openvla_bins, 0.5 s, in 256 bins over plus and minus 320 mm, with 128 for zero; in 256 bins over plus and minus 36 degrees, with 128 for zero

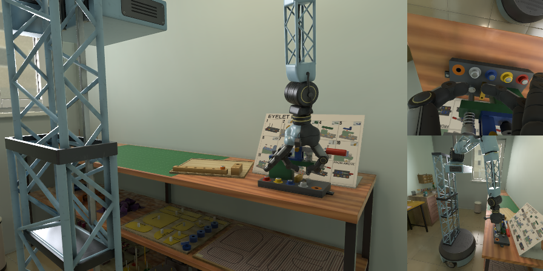R 352 125 1004, 12 95 28, -86 -4 50, 24, tips 0 -25 158, 30 122 160, 0 23 161, -30 124 158. Base. Camera 332, -1 -99 -12

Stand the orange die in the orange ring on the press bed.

117 98 135 131 160 130 51 128 127 128 128 128 128 128 129 128 128 128 128 128 128 128
